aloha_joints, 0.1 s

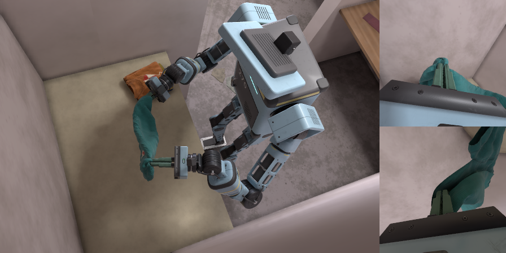R joints 30 8 -23 115 18 -42 -35, 552 -55 345, 86 51 -3, -43 68 -60, 3. L joints 50 34 -13 119 32 -61 19, 578 248 494, 95 -29 -9, -30 -96 0, 3. Torso joints 511. Base. Camera 665 547 1670, -20 -32 -93, -95 29 11
[0.876, 0.587, -0.229, 2.078, 0.557, -1.064, 0.327, 0.03, 0.526, 0.144, -0.398, 2.013, 0.314, -0.737, -0.615, 0.03, 0.511, 0.000, 0.000, 0.000]

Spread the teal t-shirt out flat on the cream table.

[0.822, 0.592, -0.212, 2.085, 0.515, -1.037, 0.336, 0.04, 0.580, 0.160, -0.385, 2.069, 0.252, -0.846, -0.620, 0.04, 0.511, 0.000, 0.000, 0.000]
